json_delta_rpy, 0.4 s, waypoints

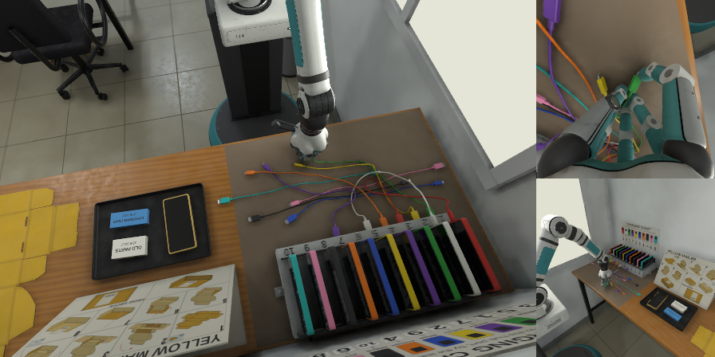R 558 82 839, 3 1 -100, -9 100 1, 0, tips 0 -9 151, 41 -13 146, 6 3 150, -5 8 151, -9 -3 152. Base. Camera 929 -99 1599, -38 6 -92, 20 98 -2

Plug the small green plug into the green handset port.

{"arm": {"position": {"x": -1.6, "y": 0.0, "z": 12.7}, "rotation": {"roll": -2.9, "pitch": 6.4, "yaw": -0.3}, "grip": 0.03, "thumb": {"thumb_x": 0.0, "thumb_y": 18.7, "thumb_z": -9.1}, "index": {"index_x": -13.7, "index_y": 4.6, "index_z": -3.2}, "middle": {"middle_x": -13.0, "middle_y": -12.9, "middle_z": -8.8}, "ring": {"ring_x": 12.1, "ring_y": -17.2, "ring_z": -10.9}, "little": {"little_x": 20.8, "little_y": 6.5, "little_z": -11.0}}}
